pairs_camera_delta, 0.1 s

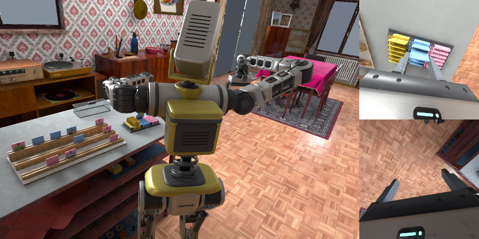R 307 -119 1242, -10 89 44, -98 -1 -21, 110. L -233 -53 1393, -19 91 36, 72 -12 68, 47. Base. Camera 684, 10 -89 -44

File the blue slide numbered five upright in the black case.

R: position x=+0 y=+0 z=+0 | L: position x=-1 y=+8 z=+4 rotation rx=+0.0 ry=+0.0 rz=+0.0 grip=-5 | base forward=+0 left=+0 turn_left=+0.0
